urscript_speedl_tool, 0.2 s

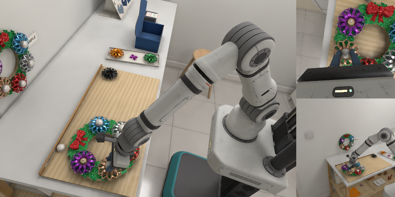R -36 715 336, -35 94 -3, -8 0 100, 29. Camera 1591, 11 72 69, 99 -14 0

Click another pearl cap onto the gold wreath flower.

speedl(in_tool([-0.013, 0.002, 0.026, 0.00, 0.00, 0.00]), a=5)
rq_move(208)
